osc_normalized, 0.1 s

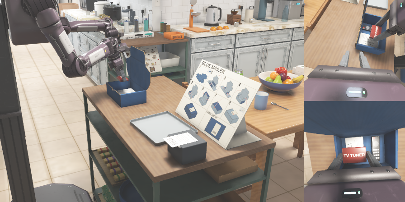R 506 52 976, 31 0 -95, 1 -100 0, 74. L 581 202 1020, 12 -65 -75, -98 -19 0, 30. Base. Camera -98 -1612 1545, 40 84 -38, 90 -43 -1

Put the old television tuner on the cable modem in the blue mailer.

[0.000, -0.002, -0.008, 0.000, 0.000, 0.000, -0.24, 0.000, 0.000, 0.000, 0.000, 0.000, 0.000, 0.45, 0.000, 0.000, 0.000]
